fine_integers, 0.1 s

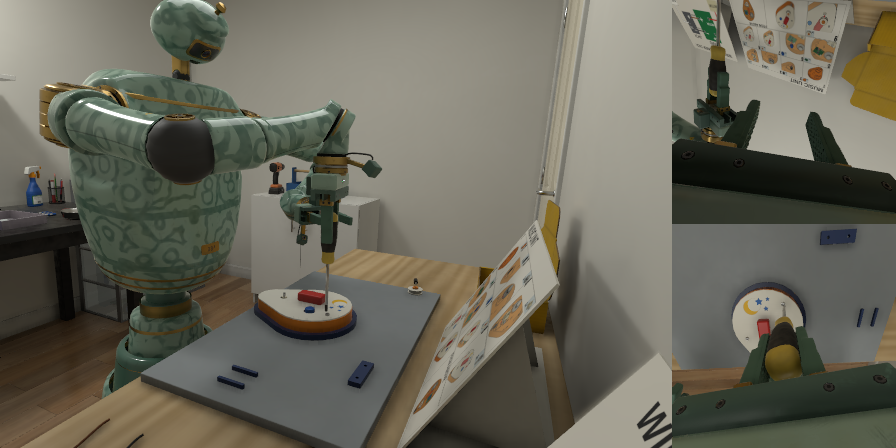R 479 -28 980, 1 0 -100, 18 -98 1, 29. L 407 171 968, 87 -49 -6, 49 87 0, 56. Base. Camera 795 -705 1150, -40 90 -19, 91 42 4
47857,-2754,98050,31236,2888,220,2890,40655,17067,96791,4176,15869,-3912,5636,0,0,0

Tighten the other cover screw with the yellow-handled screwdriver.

47911,-2585,98081,29505,10614,226,1895,40638,17062,96813,4175,15861,-3912,5636,23,21,-4
